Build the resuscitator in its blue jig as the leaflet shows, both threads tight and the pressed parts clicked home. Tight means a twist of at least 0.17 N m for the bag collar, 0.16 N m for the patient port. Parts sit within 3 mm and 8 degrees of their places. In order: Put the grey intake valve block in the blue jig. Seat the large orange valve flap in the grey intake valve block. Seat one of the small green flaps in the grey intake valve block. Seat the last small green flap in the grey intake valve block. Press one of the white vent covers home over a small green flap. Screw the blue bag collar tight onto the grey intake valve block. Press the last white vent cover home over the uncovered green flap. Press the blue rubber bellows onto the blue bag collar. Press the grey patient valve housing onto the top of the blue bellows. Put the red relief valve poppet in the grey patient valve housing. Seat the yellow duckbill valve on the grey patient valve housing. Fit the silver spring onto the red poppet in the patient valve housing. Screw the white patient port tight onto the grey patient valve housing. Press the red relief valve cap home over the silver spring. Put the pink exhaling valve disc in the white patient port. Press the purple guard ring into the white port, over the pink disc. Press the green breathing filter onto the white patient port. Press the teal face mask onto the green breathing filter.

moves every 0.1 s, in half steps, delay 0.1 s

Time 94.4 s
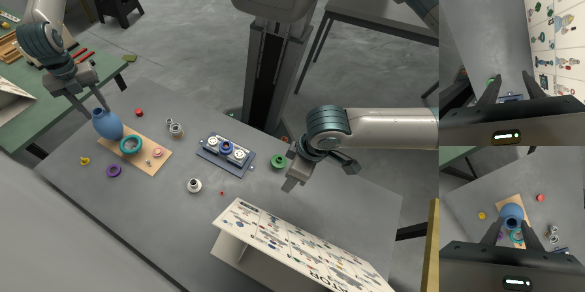C558 R390639369500600500588500547053e380559453 L548650310500600500447500415060e632567308

hold
R500498500500500502460
R500498500500500502460
R502498502500500500460
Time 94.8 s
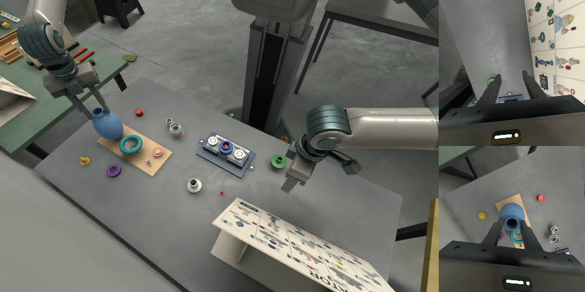C558 R390639369500600500588500547039e381559453 L548650310500600500447500415060e632567308

R502498502500500500490
R502498502500500500490
R502498502500500500490
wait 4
R502478502
R502456500
R506430499
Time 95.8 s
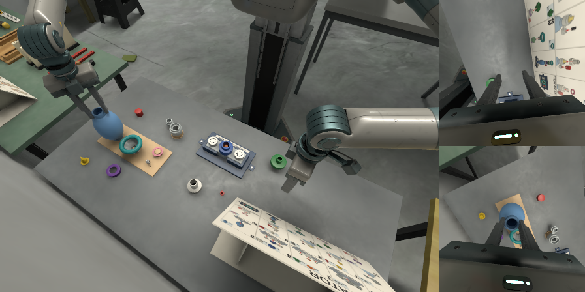C558 R391639369500600500588500547039e380559453 L548650310500600500447500415060e632567308

R516418500500498500500
R543414495
R570418490500496500500
R599432483500496500500
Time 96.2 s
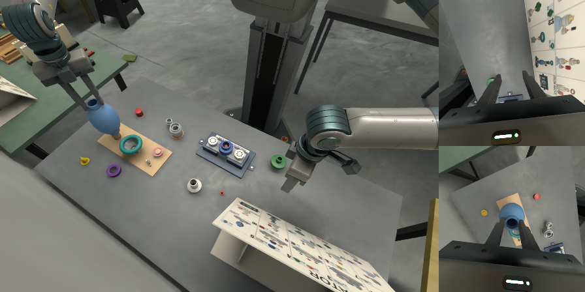C558 R393626369500600500588500548039e380554453 L548649310500600500447500415060e632567308

R619446481500494500500
R631460478e512490431
R635470481500496500500
R637480479500496498500
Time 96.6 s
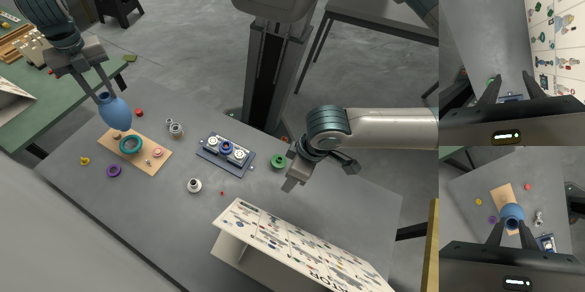C558 R411617365499600500586501550039e381552445 L548650310500600500447500415060e632567308

R637486479502494498500
R639490479
R639492479500496500500
R639496479500496500500
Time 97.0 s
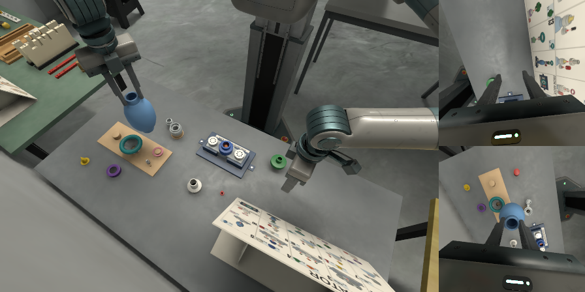C558 R437614360499600500585500553039e387553425 L548650310500600500447500415060e632567308

R637498479500494500500
R637500479500494498500
R637502479
R637504479498496498500e578510396
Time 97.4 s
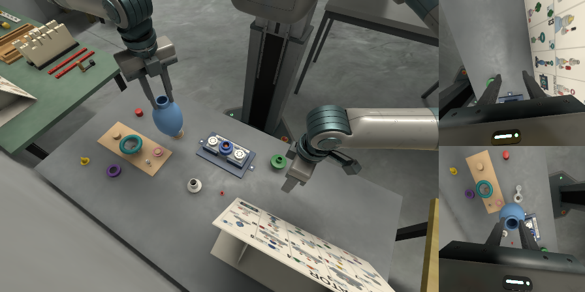C558 R457614356499600501584501555039e394554411 L549650310500600500447500415060e632567308

R637508479498496500500
R637510479500494500500
R633512481
R619514483500496498500
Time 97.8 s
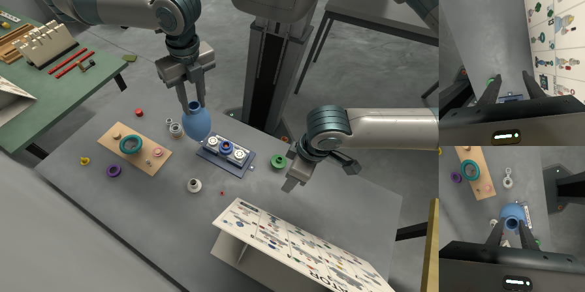C558 R481615352499600500582501557039e408556393 L549650310500600500447500415060e632566308

R600516487498496498500
R569520492
R541520496
R518516500
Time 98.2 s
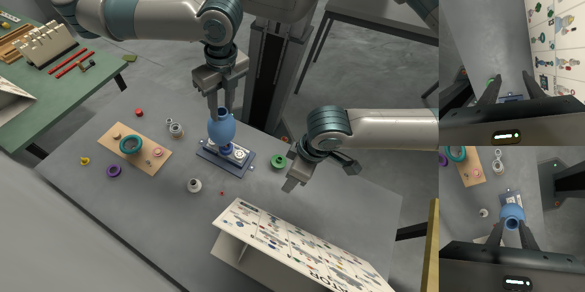C558 R500619349499600501581500559039e423560380 L549650310500600500447500415060e632566308

hold
hold
hold
hold
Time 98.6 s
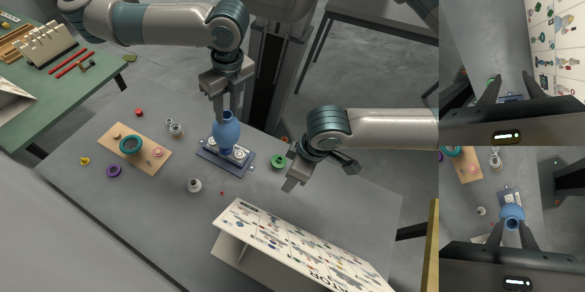C558 R501621348500600500581500559039e423561380 L549650310500600500447500415060e632566308

hold
hold
R498496504
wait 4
R498500502
R498504502
R498508502
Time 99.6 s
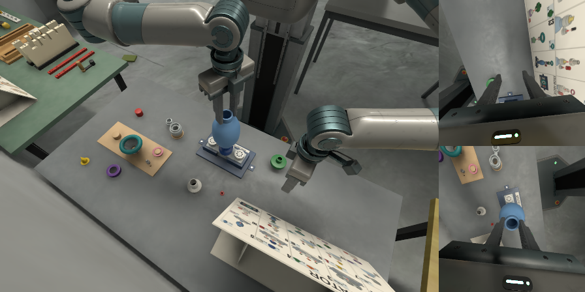C558 R501621348500600500581500559039e423561380 L549650310500600500447500415060e632566308

R500510502
R500510502
R500510502
R500510502
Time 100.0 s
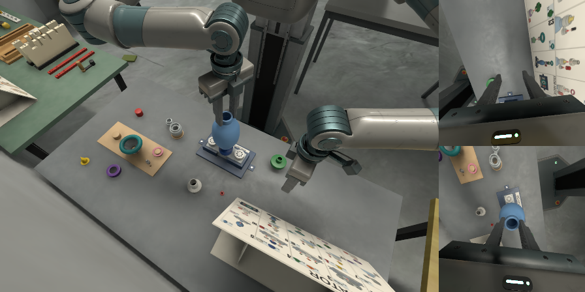C558 R501623348500600500581500559039e423562381 L549650310500600500447500415060e632566308

R500510502
R500510502
R500510504
R500510504
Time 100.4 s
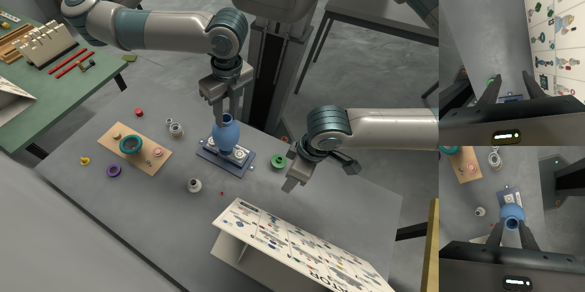C558 R501625348500600500581500559039e423563381 L549650310500600500447500415060e632566308

R500510504
R500512502
R500516502
hold
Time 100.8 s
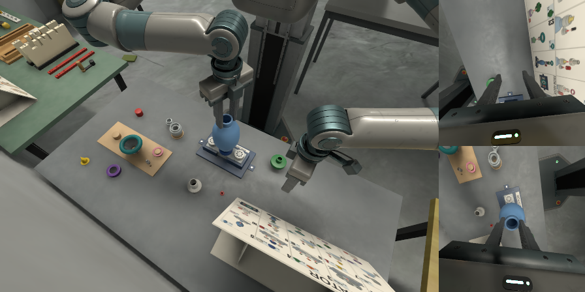C558 R501626348500600500581500559039e423564381 L549649310500600500447500415060e632566308

R498498502
hold
hold
hold
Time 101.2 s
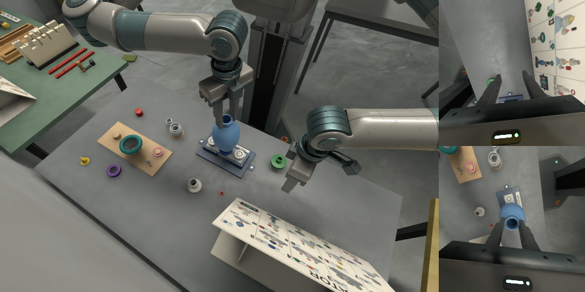C558 R501626348500600501581500559039e423564381 L549650310500600500447500415060e632567308

R500498504
hold
R500500504500500500515
R500500504500500500510
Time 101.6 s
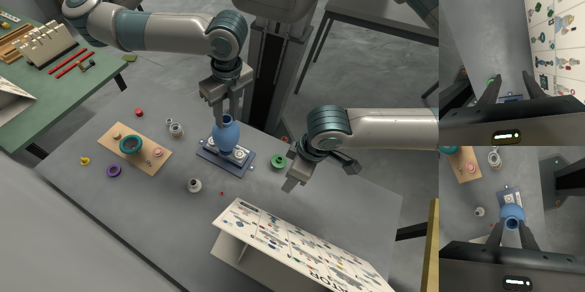C558 R501626348500600500581500559041e423564381 L549650310500600500447500415060e632567308

hold
hold
R500492502
R500474502
R497458508
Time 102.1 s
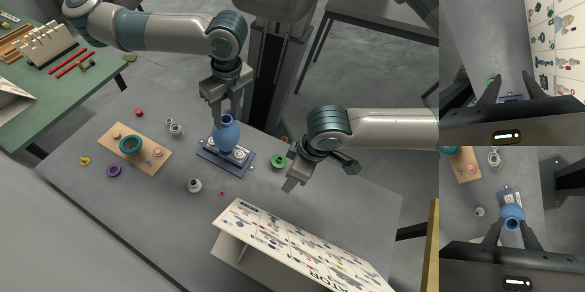C558 R501625348500600500581500559049e423563381 L549650310500600500447500415060e632566308

R492452519
R482462538
R463486564
R445512582500498500503
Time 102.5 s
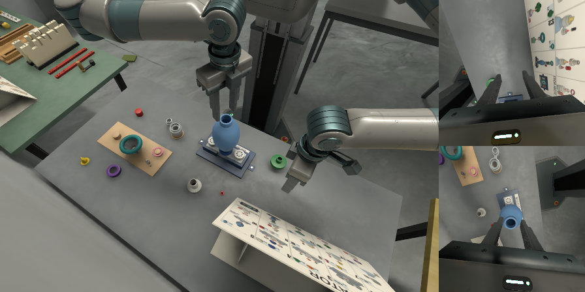C558 R498618353500600500581500559049e419560383 L549650310500600500447500415060e632566308

R428538591
R416554587500498500508
R407568578
R400576565502498500506
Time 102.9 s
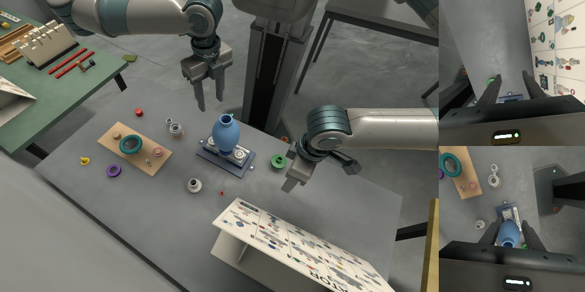C558 R485626368500600499580500560057e406566397 L549650310500600500447500415060e632566308

R396580549
R394584534500496500500
R393586522
R394590510e457516598
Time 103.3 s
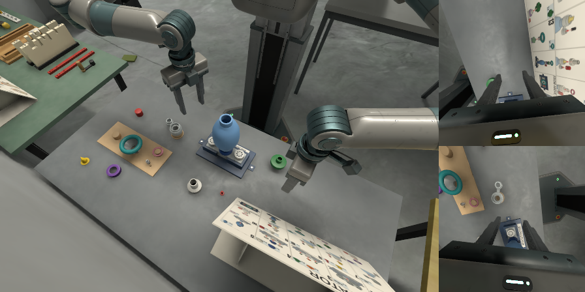C558 R468641374500600500579500561063e395571418 L549650310500600500447500415060e632566308

R401590499500498502500
R418588493
R443576492
R464558494
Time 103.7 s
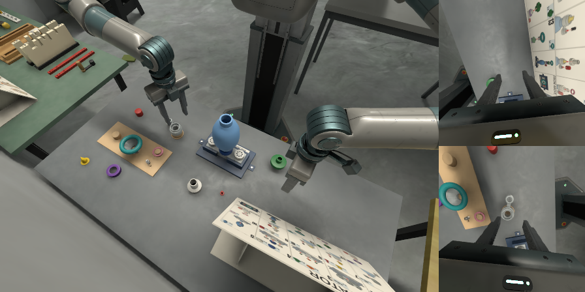C558 R454654374500600501578500562063e391573428 L549650310500600500447500415060e632566308

R484532498
R494514501
hold
hold
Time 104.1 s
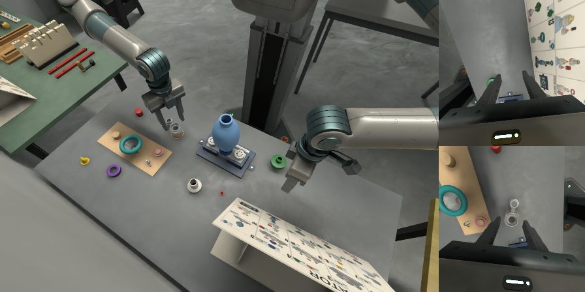C558 R451660373500600500578500562063e391576431 L549650310500600500447500415060e632566308

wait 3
R502498500
hold
R502498500
hold
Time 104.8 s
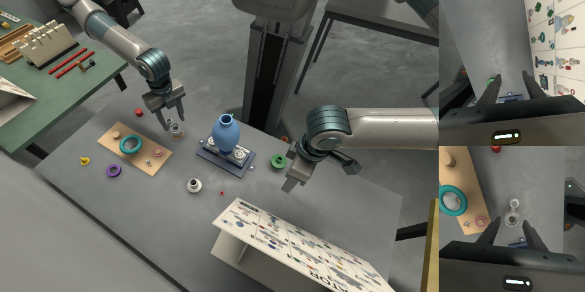C558 R451660373500600500578500562063e391576430 L549650310500600500447500415060e632566308

hold
R500514502
R500528500
R502542502
R500542500
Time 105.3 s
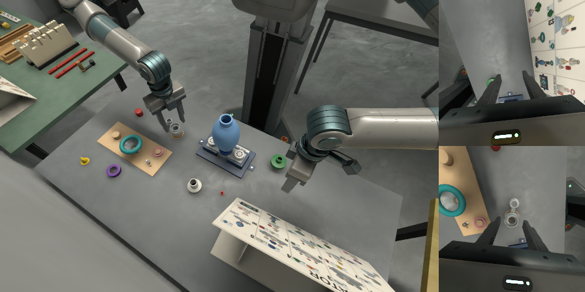C558 R451663373500600500579500562063e391577430 L549650310500600500447500415060e632566308

R500538502
R500532502
R500522502
R500514502
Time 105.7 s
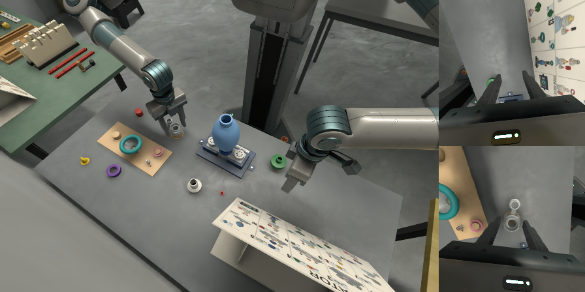C558 R451670373500600500578500562063e393581431 L549650310500600500447500415060e632566308

hold
hold
hold
R500498502500498500460
R500498502500498500460
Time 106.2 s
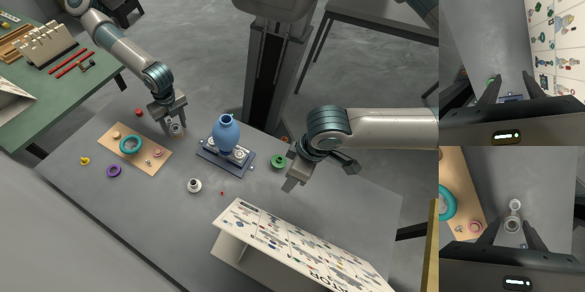C558 R451671373500600500578500562063e393582431 L549650310500600500447500415060e632566308

R500498502500500500460
R502498502500500500490
R502498502500500500490
R502498502500500500490
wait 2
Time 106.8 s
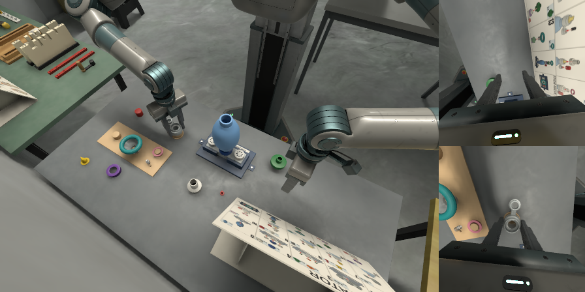C558 R451671373500600500578500562047e393582431 L549650310500600500447500415060e632566308

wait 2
R500478502 L491486491
R502456500 L476474479
R508430497498496500500e490462485 L450462462
R519412492500494500500 L425458449500500500494
R530394487500490500500 L401460447
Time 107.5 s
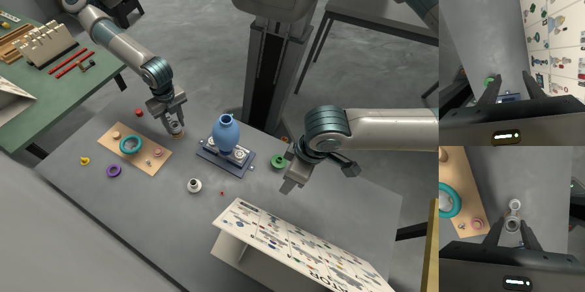C558 R452665373500600500578500563047e392579430 L545646307500600500447500415060e629566306

R540382482500486500500 L384466453500500500480
R549378479502484500500 L374476472
R555378476502484500500 L370488492498498500485
R561382475502484500500e521436420 L372506514
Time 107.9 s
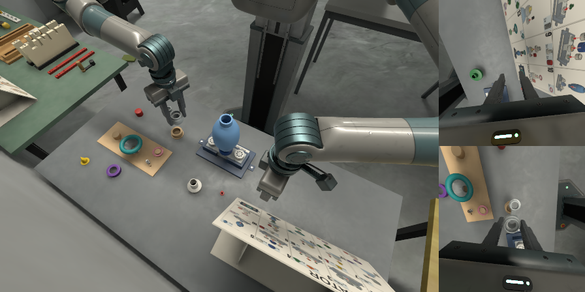C558 R459644369499600500572501569047e393568419 L524641299500600501447501415026e606567300

R566384471500484500500 L380528531498498500495
R572388470500484500500 L397556543
R578394466500484500500 L414578547
R587402463502484500500 L439596540
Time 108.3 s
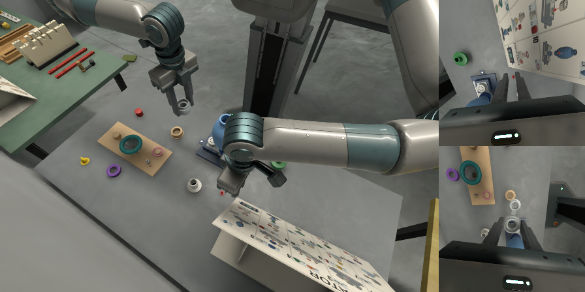C558 R470625364499600500566501575047e398557405 L504647304501600500448501415020e587573300

R595414458502484500500 L458602532
R604432453500484500500 L478594520
R608456452500484500500 L491576513
R602486453500486500500 L497546506
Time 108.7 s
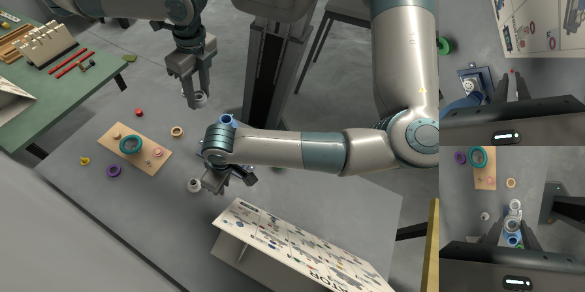C558 R486611356499600500558500581047e411550388 L497663309501600500448501415020e580582304

R589514460500488498500
R563532473498492498500
R538536486
R517526496
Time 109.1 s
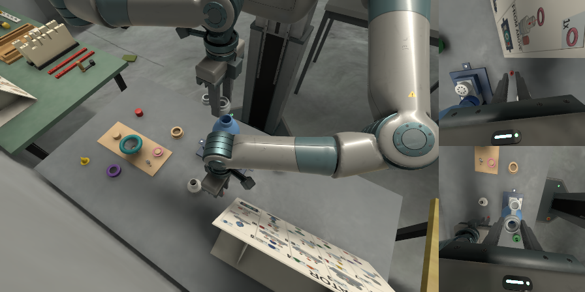C558 R500613349499600501553500585047e422553379 L497668309500600500448500415020e580584304

hold
hold
hold
hold
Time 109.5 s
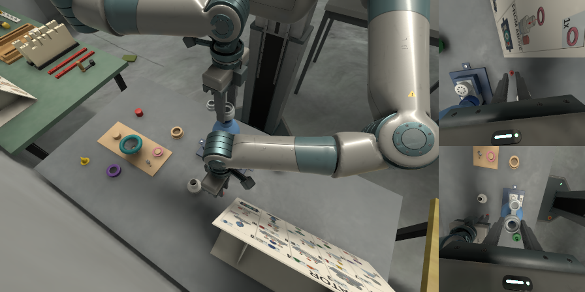C558 R501616348500600500553500585047e423554379 L497668309500600500448500415020e580584304

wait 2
R500502502
R498506502
R500510502
R500510502
R500510502
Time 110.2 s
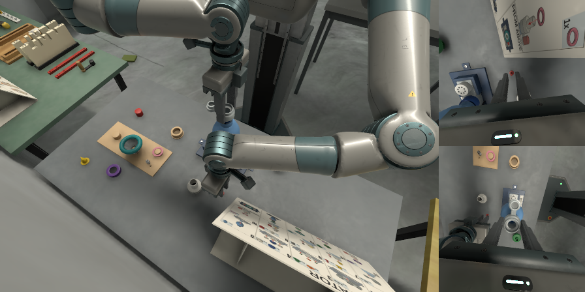C558 R501617348500600500553500585047e423555379 L497668309500600500448500415020e580584304

R500510502
R500512504
R500512504
R500512504
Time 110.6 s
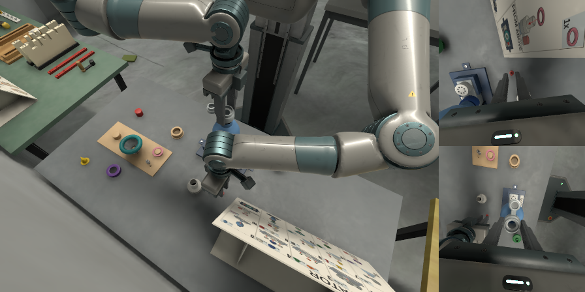C558 R501619348500600500553500585047e423556379 L497667309500600500448500415020e580584304

R500510502
R500510502
R500510502
R500512502
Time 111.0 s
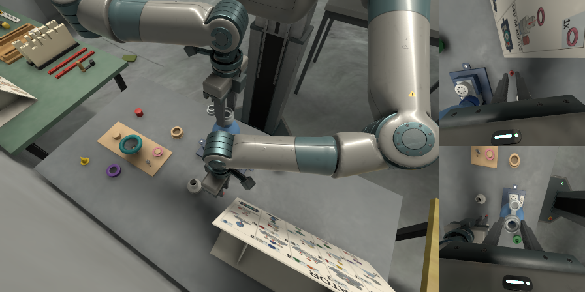C558 R501621348500600500553500585047e423557380 L497667309500600500448500415020e580584304

R502516502
R500516502500500500500
R500498502
hold
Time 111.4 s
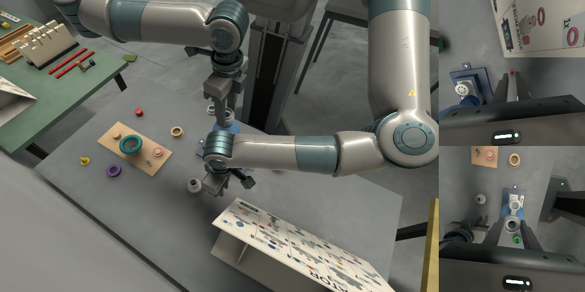C558 R501621348499600500553500585047e423557379 L497667309500600500448500415020e580584304

hold
hold
hold
hold
